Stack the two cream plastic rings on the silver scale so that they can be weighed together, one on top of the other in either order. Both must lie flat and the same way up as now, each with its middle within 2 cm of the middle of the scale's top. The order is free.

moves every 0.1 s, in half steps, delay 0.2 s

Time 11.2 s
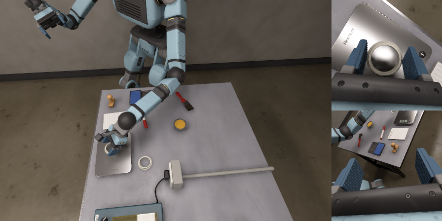C552 R366616468563536431422526443094e331661579 L436690341445577468450500586064e518665438

L500542500500500503500
L498532501
L498520501498500501518
hold
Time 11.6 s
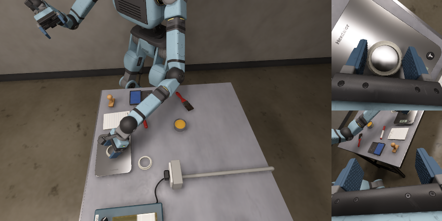C552 R366616468563537431422526443094e331661579 L436698341443576468450499587064e517667439

hold
hold
hold
hold
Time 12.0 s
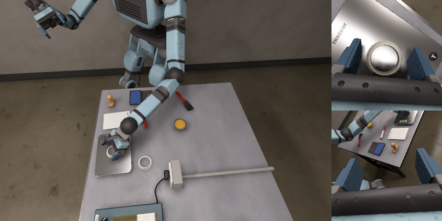C552 R366616468563536431422526443094e331661579 L436699341443575467450500587082e517667440

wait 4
L500484500
L502466499e500496497
L515446496
L534438494
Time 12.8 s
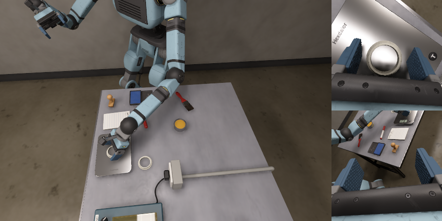C552 R366616468563537431422526443094e331661579 L436697341443575467450500587082e518667439

L561446488
L581464483
L592480479500500503500e554494501
L595492479e551496506
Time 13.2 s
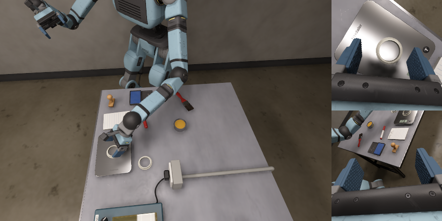C552 R366616468563536431422526443094e331661579 L443686340443575467450500586082e524665438

L594504480
L591514477
L578532477
L560548479
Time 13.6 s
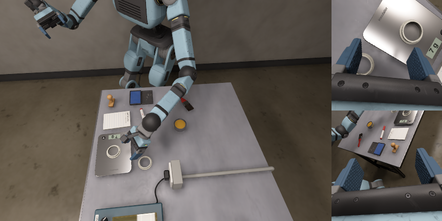C552 R366616468563536431422526443094e331661579 L464684335442575467450500587082e536663438

L528548484
L504536489
L496520495
hold
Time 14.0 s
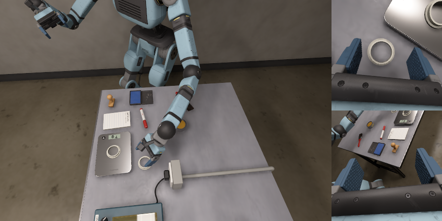C552 R366616468563537431422526443094e331661579 L477692330442574467450499587082e540662439

hold
hold
hold
L495514496
L492528493498500501500e478508502
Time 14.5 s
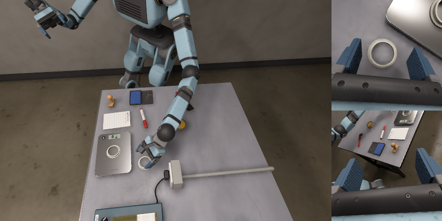C552 R366616468563536431422526443094e331661579 L476695330442575467450500586082e539662439

L492538493
L494540492
L496530495
L499516498
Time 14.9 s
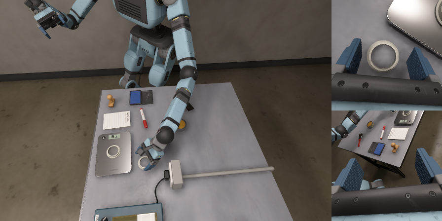C552 R366616468563536431422526443094e331661579 L475700329442574466450500587082e535664439

L500508500
hold
hold
hold
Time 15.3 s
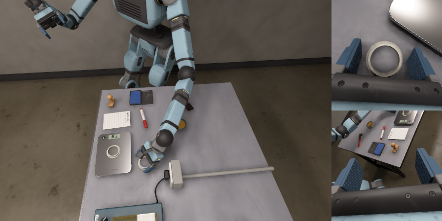C552 R366616469563536431422526443094e331661579 L475704328442574466450500586082e533664438

L500502500500500500478
hold
hold
hold
hold
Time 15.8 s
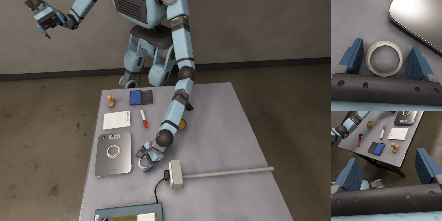C552 R366616468563536431422526443094e331661579 L475704328442574466450500586067e533664438

hold
L500494500500500500491
L500478500
L497454500500498500500
L491432502500496500500
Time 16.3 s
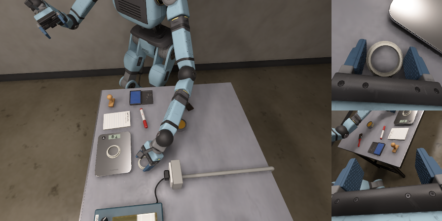C552 R366616468563537431422526443094e331661579 L475703328442574466450500586067e534664438

L478422507500490500500e508498501
L459424512500480500500e497506502
L438438518500474500500e485510504
L423458522500472500500e468514505
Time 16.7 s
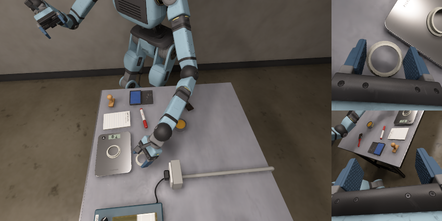C552 R366616468563536431422526443094e331661579 L471688329444574462444500583067e536663438

L414480524498472501500e452518507
L410494524498472501500e442520510
L411504526500474500500e437520511
L417510527500480500500e443514509
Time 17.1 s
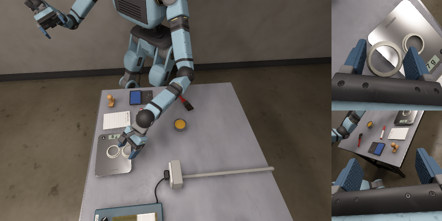C552 R366616468563536431422526443094e331661579 L456681334452574452430500571067e530665439

L435516520500488500500e467502500
L461524512500494500500e489496496
L482522506e499498498
hold
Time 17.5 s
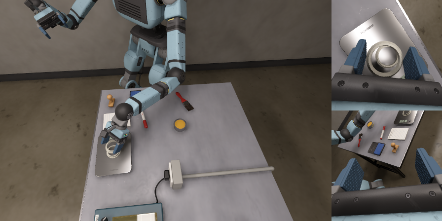C552 R366616468563536431422526443094e331661579 L439683339460574445419501559067e519668441

hold
L500500500
hold
L500508500
L501524502
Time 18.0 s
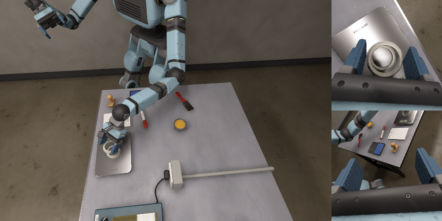C552 R366616468563536431422526443094e331661579 L436685340461574445419500559067e518668440

L503540500
L503548500
L501542502
L500528500
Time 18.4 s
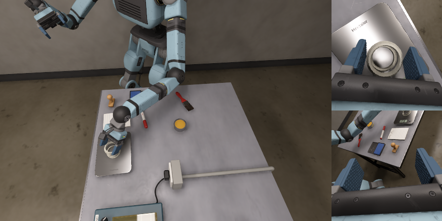C552 R366616468563536431422526443094e331661579 L436690340461574445419500559067e518669441

L500512500500500500515
L500504500
hold
hold
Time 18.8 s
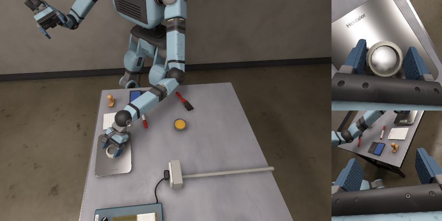C552 R366616468563536431422526443094e331661579 L437697340460574445419500559067e518670442

hold
hold
hold
hold
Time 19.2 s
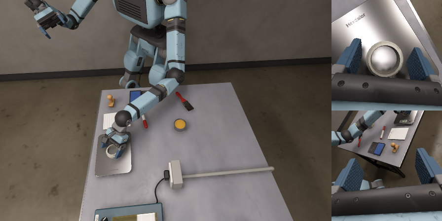C552 R366616468563536431422526443094e331661579 L437697340461574445419500559082e518670442

L500486500
L501470502
L505452506
L511436514e516498498
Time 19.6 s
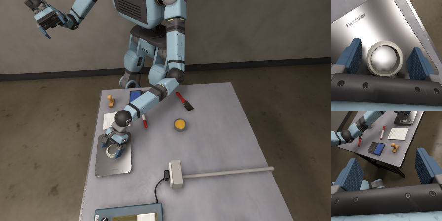C552 R366616468563537431422526443094e331661579 L437695340461574445419500559082e519669442

L519428528
L528430539
L533438545
L533448545
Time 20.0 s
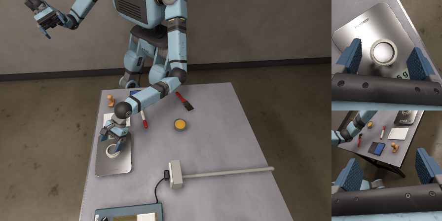C552 R366616468563536431422526443094e331661579 L439683343461574445419500559082e523669442

L527464535
L516478523
L506490511
hold
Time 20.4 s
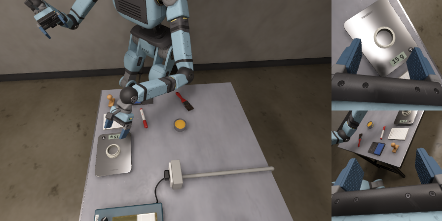C552 R366616468563536431422526443094e331661579 L446670353461574445419500559082e533669444

L500500500
hold
hold
hold
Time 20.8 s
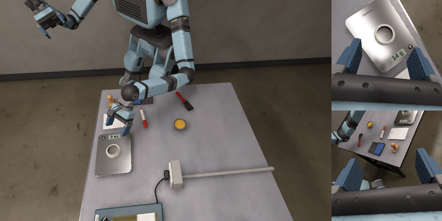C552 R366616468563536431422526443094e331661579 L447669354461574445419500559082e534669444

hold
hold
hold
hold
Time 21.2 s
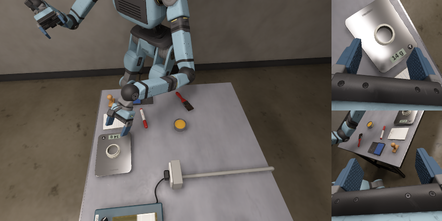C552 R366616468563536431422526443094e331661579 L447670354461574445419500559082e534669444

hold
hold
hold
hold
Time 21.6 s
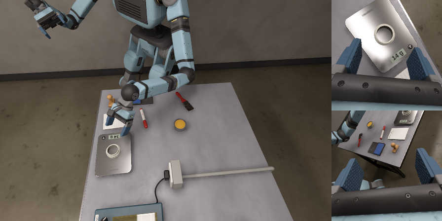C552 R366616468563536431422526443094e331661579 L447670354461574445419500559082e534669444

done
